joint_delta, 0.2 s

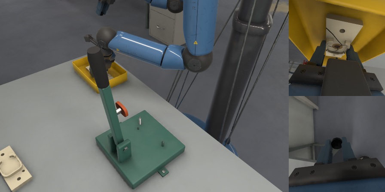R joints -2 13 103 0 -90 -155, 598 -200 134, 44 1 -90, -35 -92 -19, 27. L joints 0 -14 113 14 -75 148, 434 160 24, 39 -24 -89, 52 85 0, 55. Torso joints 707. Base. Camera -19 855 590, 25 -71 -66, -94 -33 1

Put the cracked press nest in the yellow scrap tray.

R500500500500500500497 L499499500500501501517 B500500500
